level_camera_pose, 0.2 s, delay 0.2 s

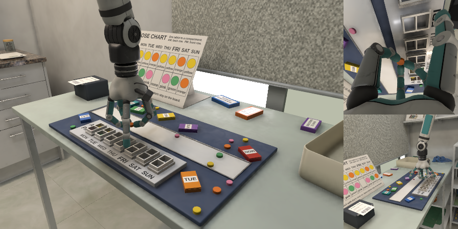R -116 315 648, 1 100 0, -96 1 28, 14, tips 0 -15 132, 98 -32 141, 9 12 132, -9 12 132, -98 -32 140. Base. Camera 383, 0 40 92, 100 1 0
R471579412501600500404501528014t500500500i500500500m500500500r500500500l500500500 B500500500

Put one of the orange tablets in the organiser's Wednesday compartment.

R462584411500600500405500530000t500502499m498499499r501499500
